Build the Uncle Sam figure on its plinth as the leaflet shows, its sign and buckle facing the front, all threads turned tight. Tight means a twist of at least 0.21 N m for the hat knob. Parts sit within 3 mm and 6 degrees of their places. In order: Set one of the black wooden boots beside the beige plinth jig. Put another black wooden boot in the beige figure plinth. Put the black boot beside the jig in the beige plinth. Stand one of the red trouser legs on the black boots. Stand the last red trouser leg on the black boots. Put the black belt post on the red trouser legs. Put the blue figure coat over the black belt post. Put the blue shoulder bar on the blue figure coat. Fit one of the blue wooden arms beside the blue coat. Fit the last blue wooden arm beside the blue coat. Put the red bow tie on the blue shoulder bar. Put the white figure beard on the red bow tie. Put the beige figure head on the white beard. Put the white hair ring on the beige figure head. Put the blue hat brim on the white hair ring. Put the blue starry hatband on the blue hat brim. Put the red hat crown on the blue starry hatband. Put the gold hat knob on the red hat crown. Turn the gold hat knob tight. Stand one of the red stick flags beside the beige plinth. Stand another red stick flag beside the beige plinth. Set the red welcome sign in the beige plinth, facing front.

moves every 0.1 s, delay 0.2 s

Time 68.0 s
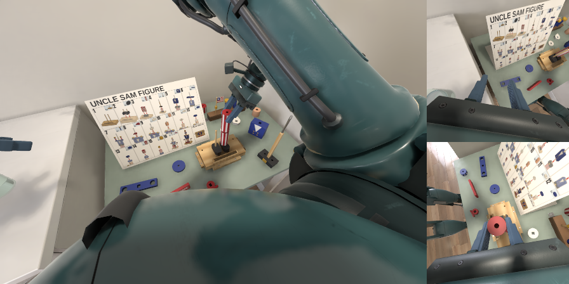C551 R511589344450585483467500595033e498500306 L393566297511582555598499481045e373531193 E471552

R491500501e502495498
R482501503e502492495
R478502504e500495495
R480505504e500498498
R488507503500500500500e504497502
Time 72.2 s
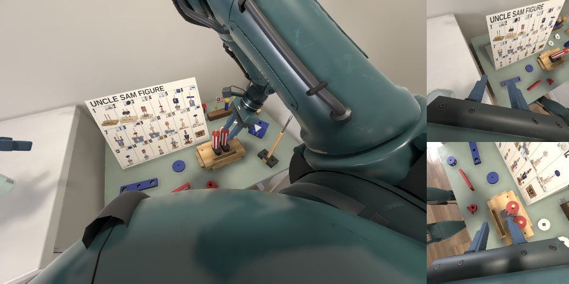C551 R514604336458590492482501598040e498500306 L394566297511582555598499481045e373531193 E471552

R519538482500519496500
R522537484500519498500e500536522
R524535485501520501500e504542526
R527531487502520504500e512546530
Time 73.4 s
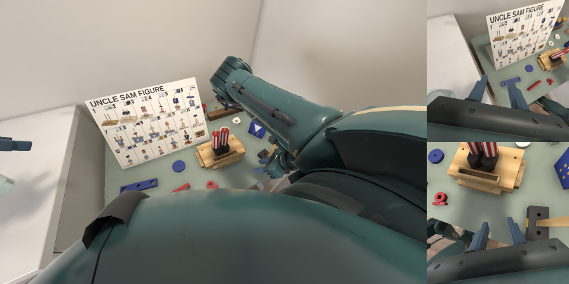C551 R548634320457584533562500579040e514549331 L393566297511582556598499481045e373531193 E471552

R536469507508512507500
R529471508506509506500
R520476509504506503500
R509485511502503501500
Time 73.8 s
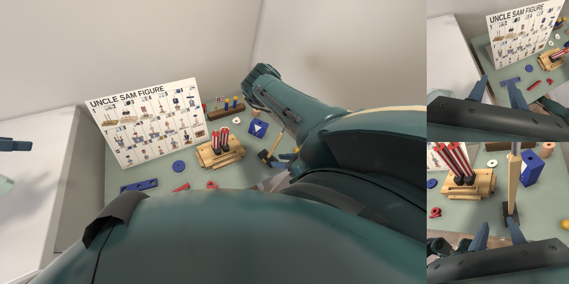C551 R564623323457574552577500564040e534553338 L393566297511582555598499481045e373531193 E471552

R500494512
R496500510
hold
R499501501
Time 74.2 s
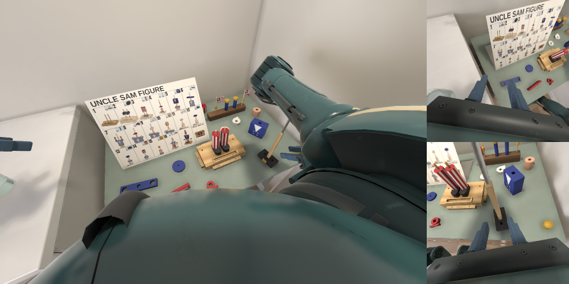C551 R569616327458571557580500559040e537549339 L393566297511582555598499481045e373531193 E471552

hold
hold
R495503506500501501500
R490505513
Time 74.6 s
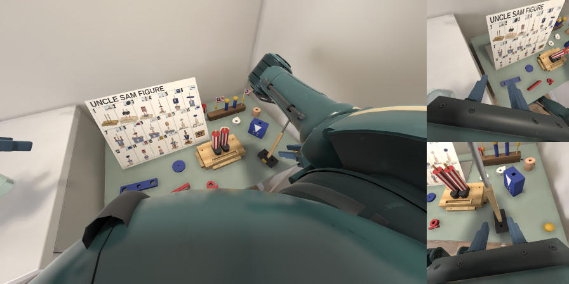C551 R568617329458571557580500559040e536548339 L393566297511582555598499481045e373531193 E471552

R488506516
R489506515
R492505512
R494504509
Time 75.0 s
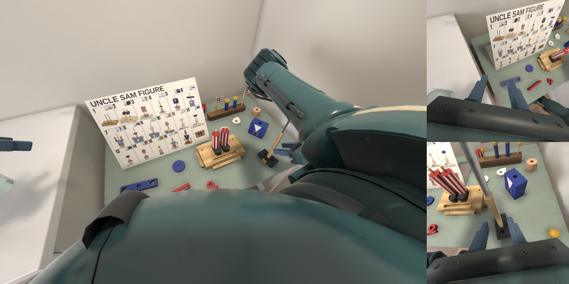C551 R565619333458571557581501559040e533545338 L394566297511582555598499481045e373531193 E471552

R495503506
R496502505
hold
hold
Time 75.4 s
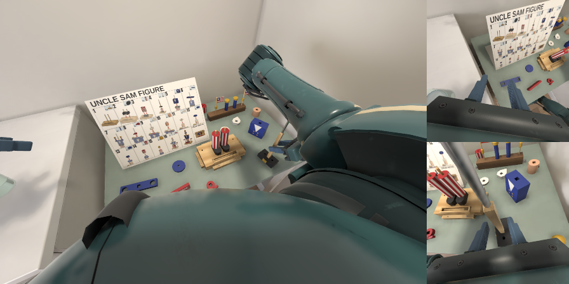C551 R562620337458571557581501559040e529543338 L394566297511582555598499481045e373531193 E471552

hold
R500500500500500500460
hold
hold
hold
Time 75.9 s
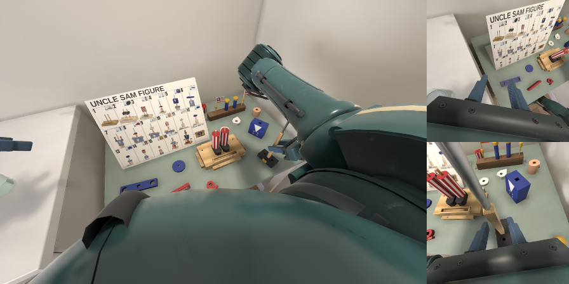C551 R562620337458571557581501559037e528543337 L394566297511582555598499481045e373531193 E471552

hold
hold
hold
hold
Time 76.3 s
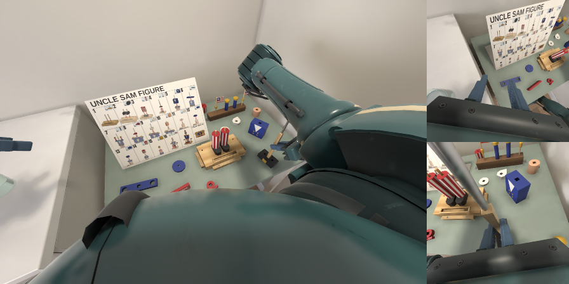C551 R562621337458571557581501559012e528543337 L393566297511582555598499481045e373531193 E471552

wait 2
R500492500
R500482500
R497471500500496500500
R494464500500492500500
R489459501500487500500e490471494
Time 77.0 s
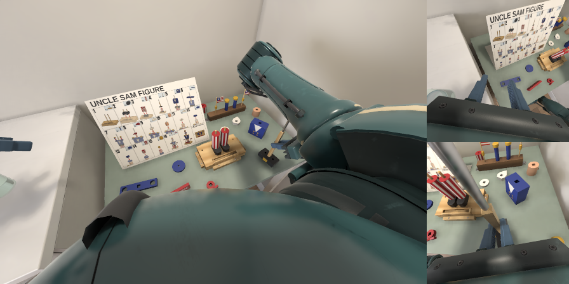C551 R562617337458571557581501559011e527541337 L393566297511582555598499481045e373531193 E471552

R486458502500483501500e496454494
R482459502500479501500e499447490
R481462503501478500500e496448486
R480468503500479500500e495453483
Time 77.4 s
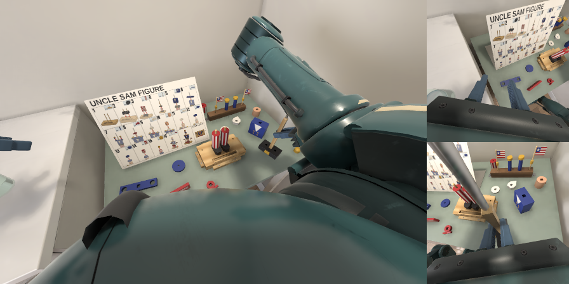C551 R558600338449571548570501572011e523528335 L394566296511583555598499481045e373531193 E471552

R481474503500480500500e497458482
R485482503500484500500e499470485
R490489502500490500500e499482490
R495495501500495500500e500491495
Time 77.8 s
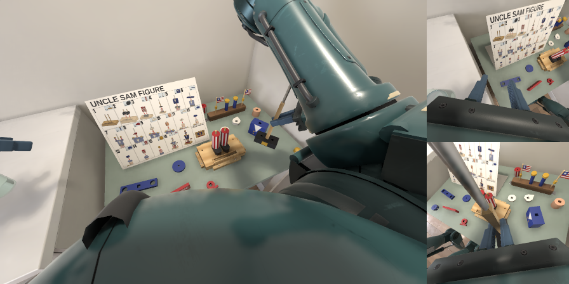C551 R550587339436571531545501590011e522508328 L394566297511582555598499481045e373531193 E471552

hold
hold
hold
R498491500500498501500e502488494
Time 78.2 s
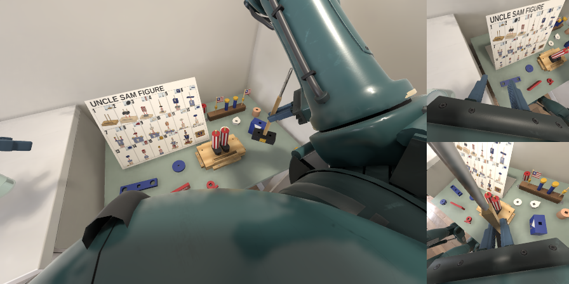C551 R547584339434571524535501594011e521503326 L394566297511582555598499481045e373531193 E471552

R494483500500494501500e503476487
R486480502500486500500e503471481
R478484503500478500500e497479483
R471489505501473500500e488492488
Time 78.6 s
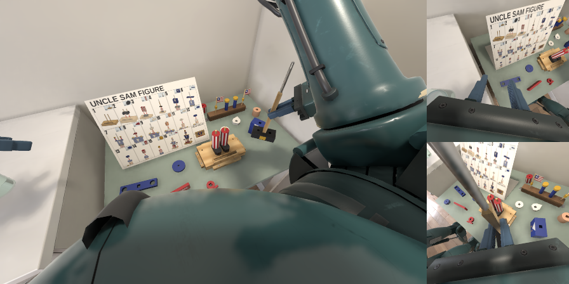C551 R545580339432570520530501595011e522498323 L393566297511582555598499481045e373531193 E471552

R467493507501472500500e482501492
R464497508500472500500e484503494
R463500509500473501500e492499494
R463502508500476501500e492500495
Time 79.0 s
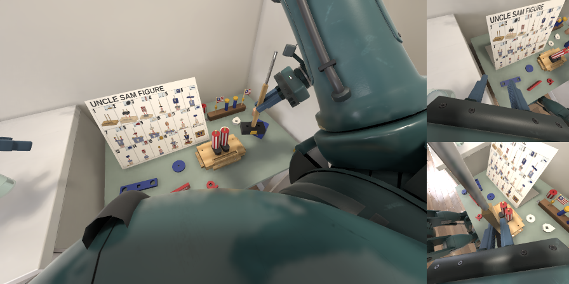C551 R533576342430571493492501600011e518494317 L394566297511582555598499481045e373531193 E471552

R465503506501480500500
R472504501501488500500
R481504497500495500500
R490503497
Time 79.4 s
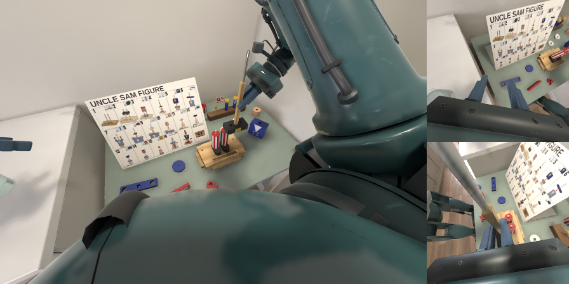C551 R518577344435570471460501591011e513494315 L394566297511582555598499481045e373531193 E471552

R495501498
R497500499
hold
R500500500
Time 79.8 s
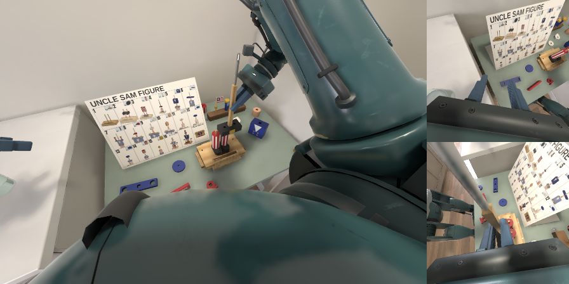C551 R514578343436570469458501591011e510495313 L394566297511582555598499481045e373531193 E471552

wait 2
R492501505
R485501510
R482503512500499500500
R484505510
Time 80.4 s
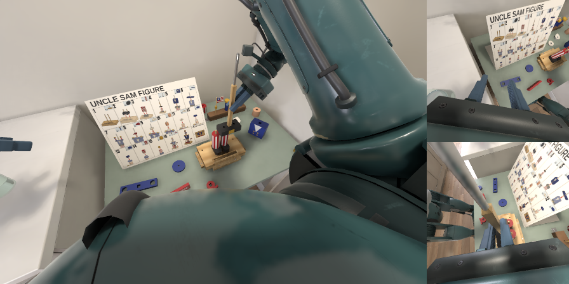C551 R512578344436570470458501591011e509496313 L393566297511582555598499481045e373531193 E471552

R490508506
R496508502
R499508500
R500508500
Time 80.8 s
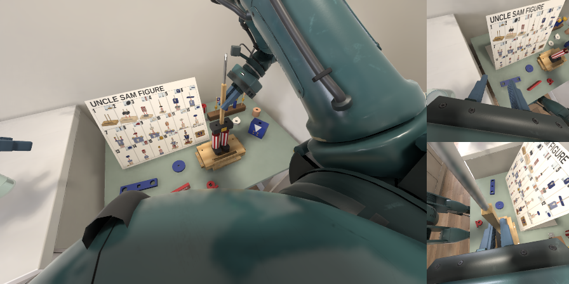C551 R506580348436570469457501590011e507498314 L394566297511582555598499481045e373531193 E471552

hold
R500502500
R500500500501500499500
hold
